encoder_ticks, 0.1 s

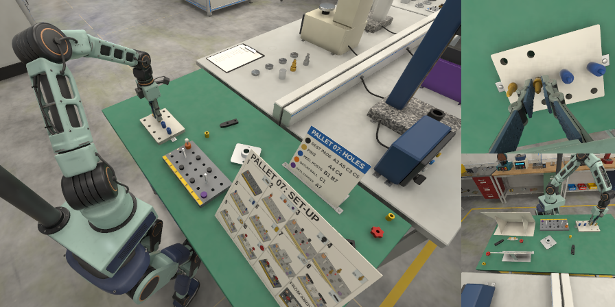R joints -51 37 -36 99 27 53 28, 492 211 915, 0 1 -100, -41 -91 -1, 17. Torso joints 334. Base. Camera -94 -503 1655, 56 31 -77, 47 -88 -2
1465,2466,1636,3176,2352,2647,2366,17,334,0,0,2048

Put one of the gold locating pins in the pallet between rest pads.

1438,2416,1594,3200,2333,2677,2362,0,335,0,0,2048
